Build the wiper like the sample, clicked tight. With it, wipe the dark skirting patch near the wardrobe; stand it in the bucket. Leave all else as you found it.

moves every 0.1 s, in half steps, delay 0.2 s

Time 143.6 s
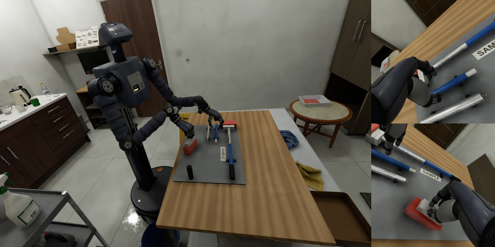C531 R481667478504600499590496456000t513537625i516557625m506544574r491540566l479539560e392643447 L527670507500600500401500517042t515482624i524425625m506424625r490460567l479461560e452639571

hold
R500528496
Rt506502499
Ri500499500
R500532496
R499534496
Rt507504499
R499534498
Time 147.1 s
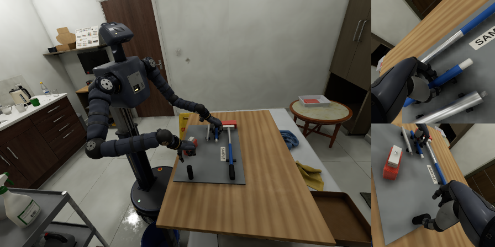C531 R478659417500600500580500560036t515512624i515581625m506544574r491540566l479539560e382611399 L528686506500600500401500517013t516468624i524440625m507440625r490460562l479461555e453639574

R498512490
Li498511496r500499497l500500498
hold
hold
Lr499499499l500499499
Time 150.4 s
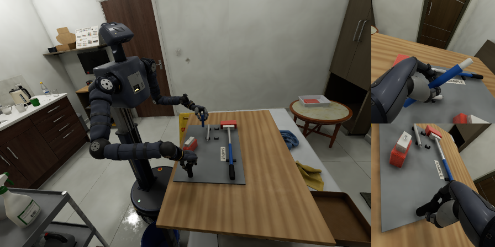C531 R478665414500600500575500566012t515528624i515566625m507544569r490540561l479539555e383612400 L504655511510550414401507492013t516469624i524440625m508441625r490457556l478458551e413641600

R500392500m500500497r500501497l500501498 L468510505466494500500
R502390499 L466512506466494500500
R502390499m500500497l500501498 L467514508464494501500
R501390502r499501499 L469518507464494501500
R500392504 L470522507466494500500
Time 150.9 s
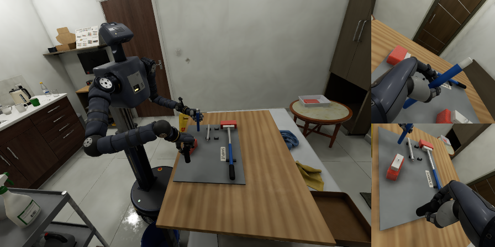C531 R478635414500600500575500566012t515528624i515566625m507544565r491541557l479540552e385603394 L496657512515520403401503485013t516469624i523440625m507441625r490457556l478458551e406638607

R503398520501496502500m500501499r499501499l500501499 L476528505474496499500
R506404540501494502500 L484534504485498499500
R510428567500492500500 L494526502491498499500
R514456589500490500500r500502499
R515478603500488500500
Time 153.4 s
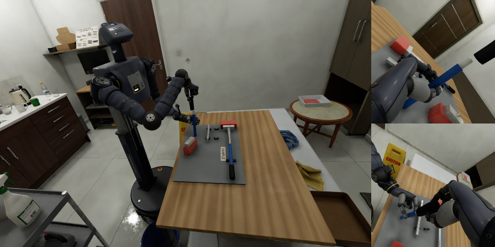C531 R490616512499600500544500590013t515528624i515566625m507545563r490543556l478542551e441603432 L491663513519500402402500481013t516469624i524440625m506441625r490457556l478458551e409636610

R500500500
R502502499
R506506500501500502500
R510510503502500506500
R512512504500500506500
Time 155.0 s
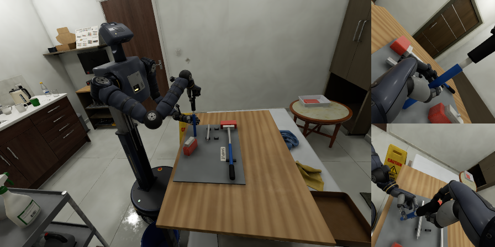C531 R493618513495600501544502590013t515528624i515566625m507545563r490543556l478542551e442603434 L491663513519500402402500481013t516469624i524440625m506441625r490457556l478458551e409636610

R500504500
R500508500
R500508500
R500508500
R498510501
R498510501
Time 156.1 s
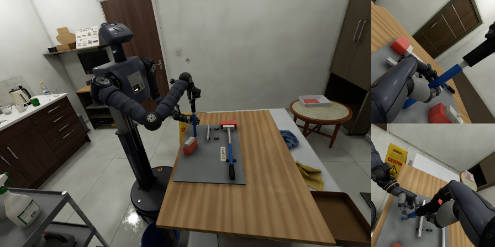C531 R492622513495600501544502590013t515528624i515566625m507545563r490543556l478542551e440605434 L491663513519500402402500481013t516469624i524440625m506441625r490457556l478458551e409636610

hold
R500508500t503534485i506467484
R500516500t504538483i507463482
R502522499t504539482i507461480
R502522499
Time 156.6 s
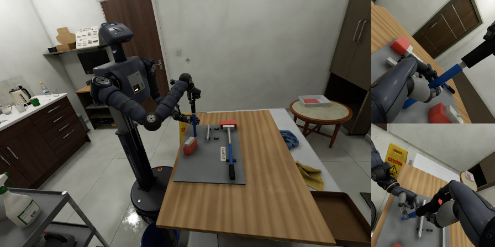C531 R492624513495600501544502590012t514529624i516566625m507545563r490543556l478542551e440606434 L491663513519500402402500481013t516469624i524440625m506441625r490457556l478458551e409636610

R500520500t507539482
R499522498
R499530498
R501538497
hold
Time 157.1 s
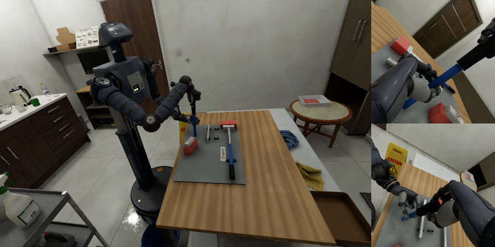C531 R492626513496600502544500590011t513529623i516566625m507545563r490543556l478542551e439607434 L491663514519500402402500481013t516468624i524440625m506441625r490457556l478458551e410636610

hold
hold
L504502499
hold
L504502499
hold
Lt497477491m499515492
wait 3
R499520498499500503500t507537483i506463482 Lt498484495i499507498m500511495
R497508499500500500500t506533486i505466485 Lt499495499i500502500m500503499
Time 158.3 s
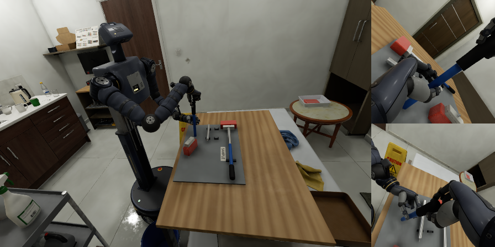C531 R493627514497600502544500590011t513529623i516566625m507545563r490543556l478542551e439608434 L491663514519500402402500481013t515468624i524440625m506441625r490457556l478458551e410636611

R500508500t506531488i505469487 Lt500501500i500499500m500499500
Rt506530489i505470488 Lt500502500i500497500m500497500
Rt505528490i505472489 Lt500503500i500496500m500496500
R499504498t505527490 L501500502t500499500i500500499m499500500
R500486494i504473490 L498496507509502501500t500504500i500495500m500495500r500500501l500500501
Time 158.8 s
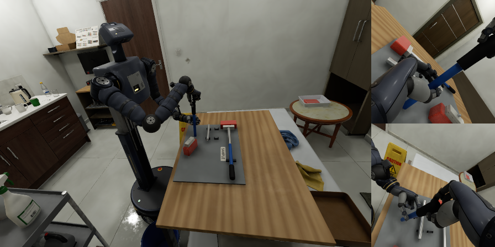C531 R492626514497600502544500590012t512529624i516566625m507545563r490543556l478542551e439608434 L491663514519500402402500481019t516472625i525437625m506438625r490457556l478458551e410636611

R502460489t505526491 L497492514519504499500t500511499i500489500m500488500r500502504l500502504
R505428483 L498488518528504500500i499489500m501488500r500501503l501503504
R503410480t506526491i504474490 L501488519532506501500t500506500i499493500r500502506l500501504
R499406468 L507492512534506500500r500500504l500500503
R500416453t505526491 L513496506534506500500m500499500r500500504l500500503
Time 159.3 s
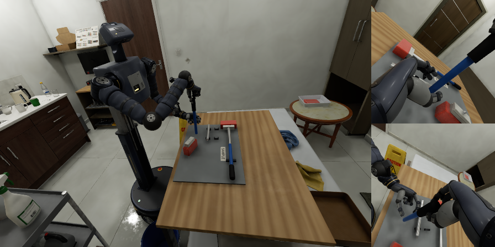C531 R493613510497600502544500590012t513528624i515566625m507545563r490543556l478542551e442601432 L491662517516518403401503484041t515482624i524426625m506426625r490459560l478461555e405634613

R498436432t504526491 L517500500534506500500r500500502
R495456417 L518502498536508499500r500500502l501500502
R491476405 L519502495536508499500
R489490402499500498500 L519502495534506500500r500501501
R489500402 L521504494534506500500r500501501l500500501
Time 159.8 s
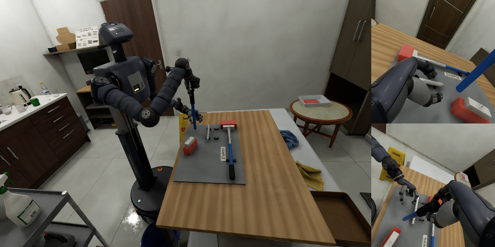C531 R492598492497600502544500590012t514528624i515566625m507545563r490543556l478542551e439594422 L495663518510549413400507493042t515482624i524425625m506425625r490459565l479461559e403637608

R488502404 L521504494536506499500
R490502404t502526491i504475491 L523504494536506499500
R490500404 L523506492534506500500
R489500402499500498500 L522506490534506500500
R489502402 L523506492536506499500
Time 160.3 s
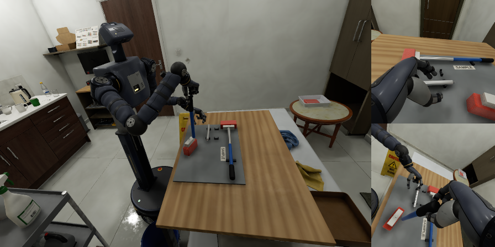C531 R489598468498600502544499590012t513528624i515566625m507545563r490543556l478542551e429594411 L500665517506572430400508500042t515482624i524425625m506425625r490460566l478461560e409640602

R489502402 L523506492537506501500
R487500402 L522508490535506502500
R490500404 L522508490534506500500
R489500406499500498500 L522506490534506500500
R491500422 L523506492536506499500
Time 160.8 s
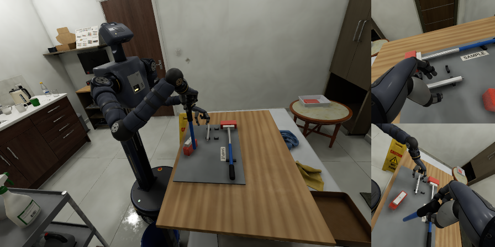C531 R486598439499600502544499590012t512528624i515566625m507545563r490543556l478542551e415592400 L506668515502592460401506508042t515482624i524425625m506425625r490460566l478461560e424644592

R493500445 L522508490536508499500
R498500473 L522508490534508500500
L523508492532506501500
R501500502 L517508494528504500500
L511504496522504501500
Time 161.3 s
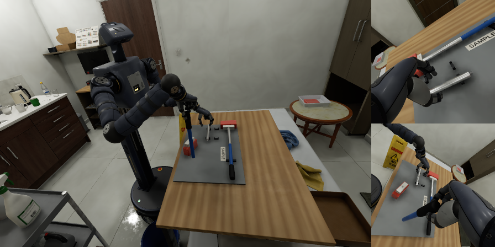C531 R485598426500600502544498590012t512528624i515566625m507545563r490543556l478542551e411591397 L512670514500600491401501516042t515482624i524425625m506425625r490460566l478461560e438644583

L506502498
R498498501
hold
hold
hold
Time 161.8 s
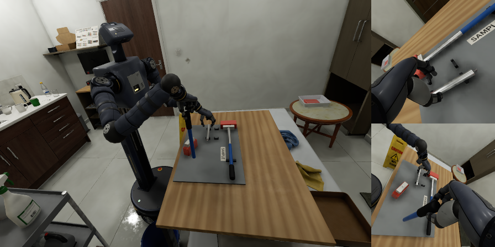C531 R485598426500600502544499590012t512528624i515566625m507545563r490543556l478542551e411591397 L514671514499600500402499518042t515482624i524425625m506425625r490460566l478461560e441643580

hold
hold
L500520500t500496500i500501500m500501500
L500544500t500489498i499505499m500505499r500500498l501500498e494500507
L498558501t499500500i500501500m500501500r500499500l501500500e492502507
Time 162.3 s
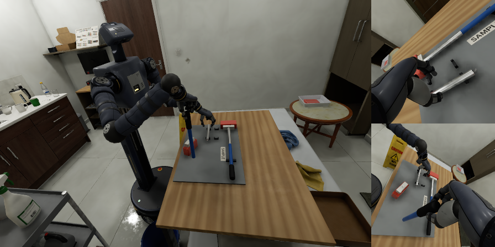C531 R485598426500600502544499590012t512528624i515566625m507545563r490543556l478542551e411591397 L514672514500600500402500518041t515481625i524425625m506425625r490460566l478461560e441643580

L499556503r500500501
L498544501t500505501r500500501
L500528500t500496500i500503500m500504500
L500516500i500504500
Lt500494500i500504500m500504500
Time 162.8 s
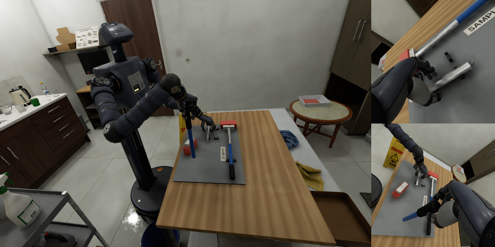C531 R485598426500600502544499590012t512528624i515566625m507545563r490543556l478542551e411591397 L514685514499600500402499518037t515479625i524427625m506427625r490460566l479461559e439644581

Lt500496500i500504500m500504500
Lt500496500i500504500m500504500
Lt500496500i500504500m500504500
Lt500496500i500504500m500504500
Lt500496500i500504500m500504500
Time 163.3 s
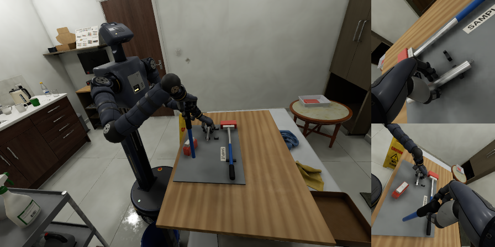C531 R485598427500600502544499590012t512528624i515566625m507545563r490543556l478542551e411591397 L514686514499600500402499518022t515471624i524434625m506434625r490460566l479461559e439644581

Lt500496500i500504500m500504500
Lt500501500i500504500m500499500
Lt500495498i500501499m500502499
Lt501484495i499505498m500506497r500500498l500500498
Lt502475491i498509497m499511496r500500497
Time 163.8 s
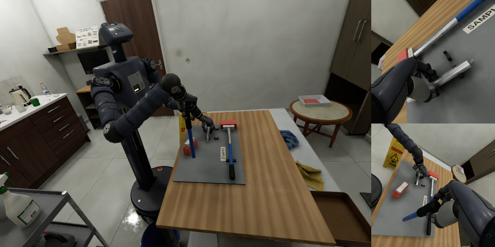C531 R485598427500600502544499590012t512528624i515566625m507545563r490543556l478542551e411591397 L514686514499600500402499518018t515470625i524438625m506437625r490460566l479461559e439644581

Lt503475490i498512496m499512495r500500497l500500497
Rt503525491 Lt503477491r500500497
L500496500r500500497l501500498
L500474500r500500497l501499498
L500450500r500500497l500499498
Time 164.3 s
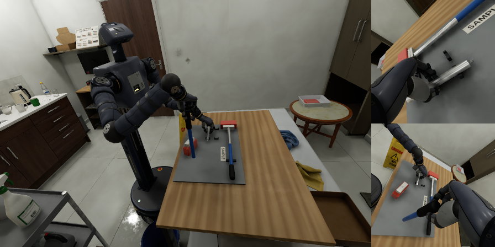C531 R485598427500600502544499590012t511528624i515566625m507545563r490543556l478542551e411591397 L514685514499600500402499518014t515466624i524438625m506438625r490460562l479461556e439644581

L497438499487500500500
L495438498474498503500r500499497l500500498
L494448500466498506500
L496460500463498505500l500499498
L495470498463498505500
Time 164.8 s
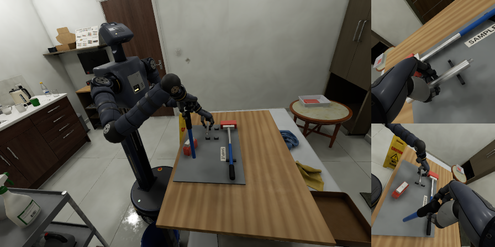C531 R485598426500600502544499590012t511528624i515566625m507545563r490543556l478542551e411591397 L513671513497599484401500517014t515466624i524438625m506438625r491459557l479460553e438643584

L494474496463500505500r499499499l500499499
L494476496463500505500
L495478498465498504500
L495480498465498504500r500498499
L495480498463500505500
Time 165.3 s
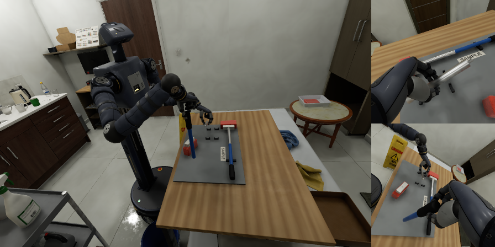C531 R485598426500600502544499590012t511528624i515566625m507545563r490543556l478542551e411591397 L511664511494588453401501515014t515466624i524438625m506438625r490458556l478458551e432644589

L492482496464500507500
L494482496464498507500
L494484496463498505500
L492486495463498505500e483494523
L492488495463498505500e487494524
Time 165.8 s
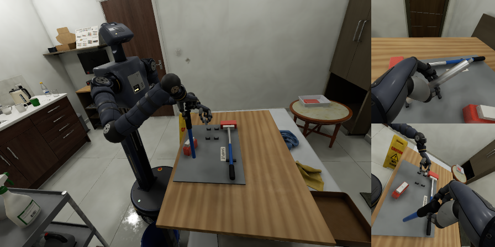C531 R485598426500600502544499590012t511528624i515566625m507545563r490543556l478542551e411591397 L510658508490567426401501514014t515466624i524438625m506438625r490457556l478458551e426643594

L493490494463500505500e488494519
L493490494465500504500e492494518
L493490492465498504500
L490492491463498505500
L488490490463498505500
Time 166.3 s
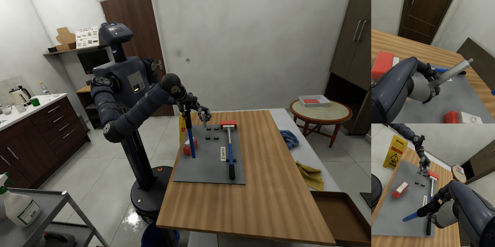C531 R485598427500600502544499590012t511528624i515566625m507545563r490543556l478542551e411591397 L508654506489539409401501512014t515466624i524438625m506438625r490457556l478458551e424642599

L486488484463494505500
L478486476465490504500t502478492m500512495
L466482466469484503500
L455474455473480502500e427514442
L452474450484476502500e453504477
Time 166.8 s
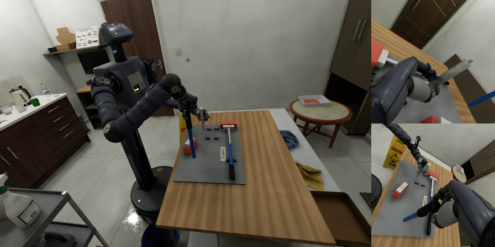C531 R485598427500600502544499590012t511528624i515566625m507545563r490543556l478542551e411591397 L503649500496508400400501504014t515467624i524438625m506438625r490457556l478458551e415643594

L455474453494476500500e509494529
L454474455497474499500e531492538
L447476449500470500500e497502491
L438470437500466500500e465510445
L431470429500464500500e465512430
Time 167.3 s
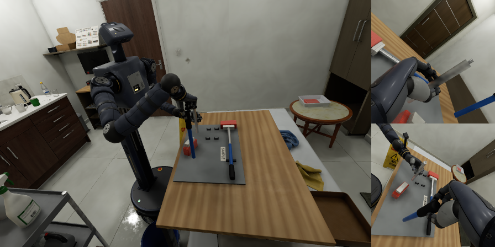C531 R485598427500600501544499590012t511528624i515566625m507545563r490543556l478542551e411591397 L491642487520500402402501480014t515467624i524438625m506438625r490457556l478458551e412643593

L437480434500466500500e483510432
L459504458497478499500e495506453
L483524483497490499500e500502477
L497522499500496500500e500502494
hold
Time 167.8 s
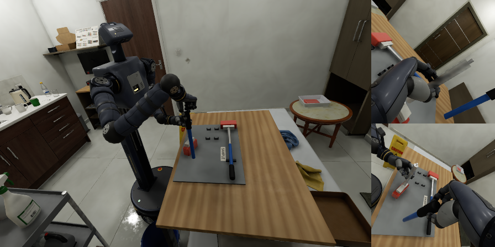C531 R485598426500600502544499590012t511528624i515566625m507545563r490543556l478542551e411591397 L479641474542500409409500458014t515467624i524438625m506438625r490457556l478458551e407645579

hold
hold
L500500500
hold
hold
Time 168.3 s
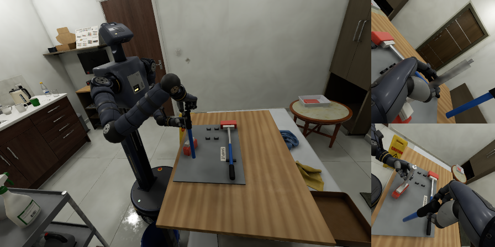C531 R485598426500600502544499590012t511528624i515566625m507545563r490543556l478542551e411591397 L479642474543500410410501457014t515467624i524438625m506438625r490457556l478458551e407646579

hold
hold
hold
hold
L501504502
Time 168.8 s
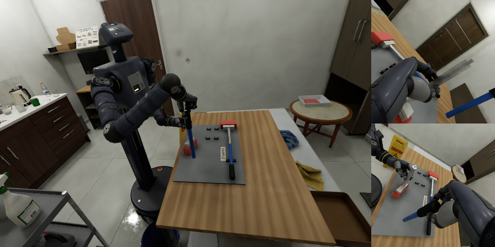C531 R485598426500600502544499590012t511528624i515566625m507545563r490543556l478542551e411591397 L479642474543500410410501457014t515467624i524438625m506438625r490457556l478458551e407646579

L501508502
L501508502
L501508502
L500508500
L500508500
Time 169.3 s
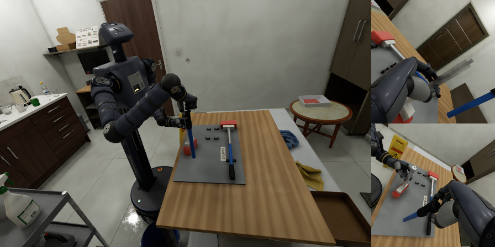C531 R485598426500600502544499590012t511528624i515566625m507545563r490543556l478542551e411591397 L479644474543500410410500457014t515467624i524438625m506438625r490457556l478458551e407646580

L500504500
hold
hold
R500478500 L502504499500516500500
R500452500 L504504500500532500500
R503422501e519448493 L506504504501538502500
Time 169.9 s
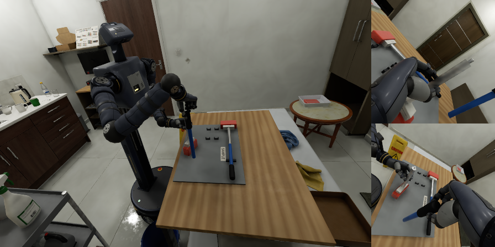C531 R485598427500600502544499590012t511528624i515566625m507545563r490543556l478542551e412590397 L479644474542500409409501458014t515467624i524438625m507438625r490457556l478458551e409646581

R503404501e517424487 L506504504501538502500
R499396498e515414488 L504502500500538500500
R499396498e521424499 L504502499500540500500
R499396498e520420503 L504502500500540500500
R501396502e516412503 L504502500500540500500
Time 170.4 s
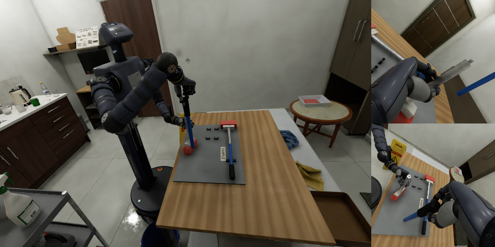C531 R485575426500600501544499590012t511528624i515566625m507545563r490543556l478542551e417572395 L479644474510499400400501490014t516467624i524438625m507438625r490457556l478458551e424643594

R501396508500498500500e512410508 L504502500501538502500
R497402520500494500500e514414516 L504502499503536501500
R493428550500486500500e523438521 L503494501502522499500
R491456580502478499500e523460521 L503486501500508500500
R489480598503472501500e523474521 L500488500e503498501
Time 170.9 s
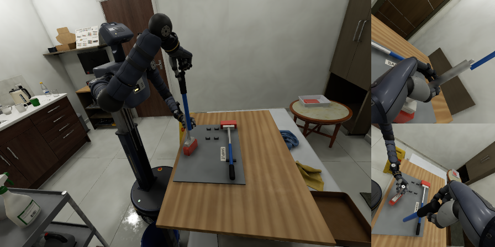C531 R484548430500600502541499591012t511528624i515566625m507545563r490543556l478542551e421551398 L480644474476500403403501524014t515467624i524438625m507438625r490457556l478458551e445636602

R484492602503470501500e528486524 L498498501e511494502
R485498604503470501500t505525492 L498508501501500502500e516492503
R489502604503470501500 L500510500e513494501
R489506602503470501500 L503506501500500500500e509496501
R489512596503472501500 Le503498501
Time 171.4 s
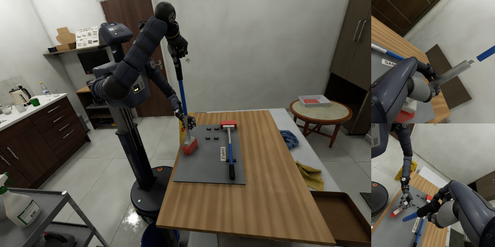C531 R481544456498600503516498599012t511528624i515566625m507545563r490543556l478542551e429547406 L479644474475500403403499525014t515467624i524438625m507438625r490457556l478458551e447635602

R490524566503482501500
R494534530502492499500
R498526507
R501510497
hold
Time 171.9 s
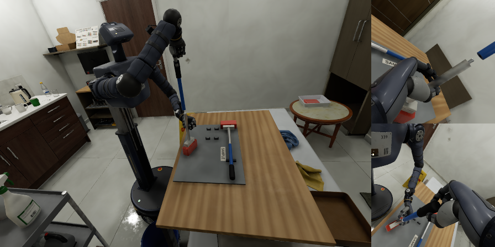C531 R479550474497600503498496600012t511528624i515566625m507545563r490543556l478542551e435551410 L479644474475500403403500525014t515467624i524438625m507438625r490457556l478458551e447635602

hold
hold
hold
R500508496
R502514493
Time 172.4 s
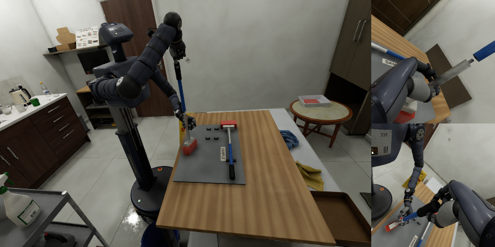C531 R479551474497600504499496600012t511528624i515566625m507545563r490543556l478542551e435551410 L479644474475500403403500525014t515467624i524438625m507438625r490457556l478458551e447635602

hold
R502502499
R501502502
R498506501
R500510500
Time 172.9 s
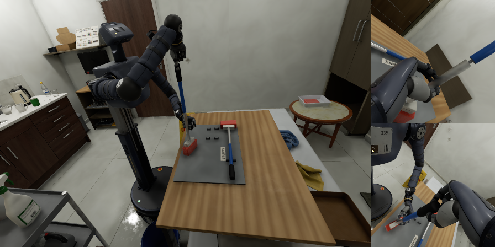C531 R479553473497600504499496600012t511528624i515566625m507545563r490543556l478542551e435553409 L479644474475500403403500525014t515467624i524438625m507438625r490457556l478458551e447635602

R502512499
hold
hold
R503512497499526503500
R501512497499552503500
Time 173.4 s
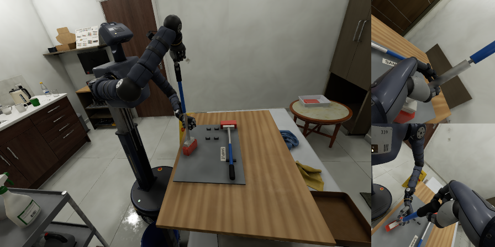C531 R479553473498600504499496600012t511528624i515566625m507545563r490543556l478542551e434553409 L479644474475500403403500525014t515467624i524438625m507438625r490457556l478458551e447635602

R499512498500562500500
R499514498500562500500
R502514499499562503500e457486469
R504514500499564503500
R504514500499564503500
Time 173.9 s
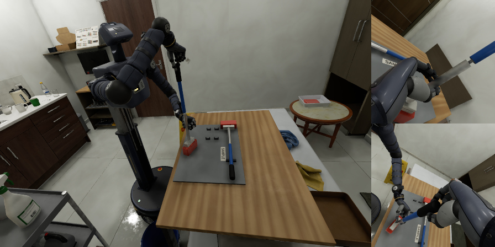C531 R479553473500600505548496587012t511529624i515566625m507545563r490543556l478542551e425551401 L479644474475500403403500525014t515467624i524438625m507438625r490457556l478458551e447635602

R502514499501558502500
R501514497500538500500
hold
hold
hold
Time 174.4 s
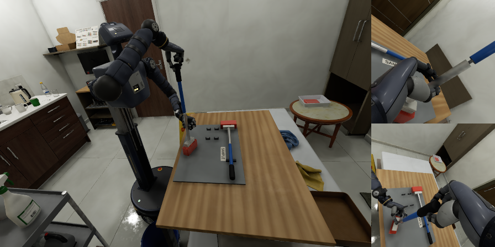C531 R479553473502600505578495562012t511529624i515566625m507545563r490543556l478542551e420546399 L479644474475500403403500525014t515467624i524438625m507438625r490457556l478458551e447635602

R504510499
R504506499
R504504499
R502500499
hold
hold
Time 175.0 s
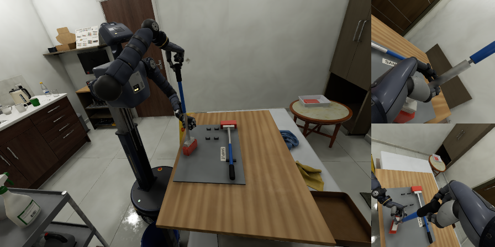C531 R479553473501600504579496562012t511528624i515566625m507545563r490543556l478542551e420546399 L479644474475500403403500525014t515467624i524438625m507438625r490457556l478458551e447635602

R500496500
R500492500 Lm499512494
hold
R500494500
hold
hold
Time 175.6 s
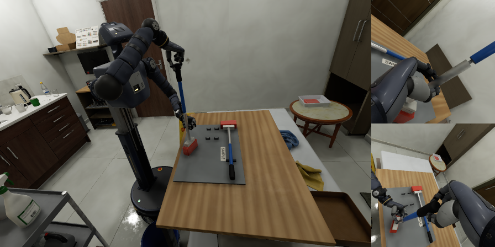C531 R479552473501600504579497562012t511528624i515566625m507545563r490543556l478542551e420545399 L480644474475500403403500525014t515467624i524438625m506438624r490457556l478458551e447635602

R500504500t505526491 L499502503t501483494i499508497m499509496
R500512500 Lt500494498i500503499m500503499
R500512500 L501500502t500501500i500499500m500499500
Lt500502500i500498500m500498500
Lt500503500i500497500m500497500
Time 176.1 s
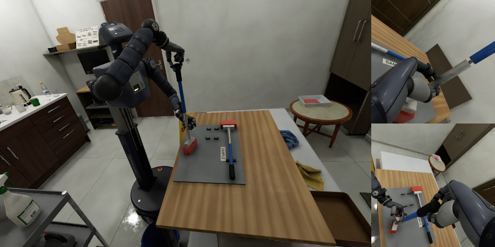C531 R479553473502600505578496562012t511528624i515566625m507545563r490543556l478542551e420546399 L479644475475500403403500525016t515469624i524437625m506437625r490457556l478458551e448635602

L503500503t500504500i500496500m500496500
L508496523t500512500i500488500m500489500r500502504l501502502
L513488546t500511500i500490500l501503503
L519470563497496499500m500493500r500502507l500502505
R501510502499500503500 L522452564494492500500r500500504
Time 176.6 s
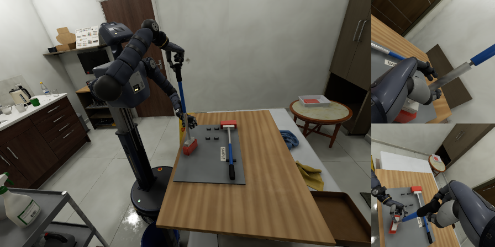C531 R479553473502600505579495562012t511528624i515566625m507545563r490543556l478542551e420546399 L481643480475500403403500525038t515480624i524426625m506427625r490459559l479460553e450631607

R501508504 L516428539489488500500r500500502l500500503
R501508504 L512410508485482499500r500500502e462516501
R500508500499500503500 L511402494484478497500l501500502e487514488
R502508499 L509402490484478497500r500500502e516504486
L512402491485478499500r500500502l500500502
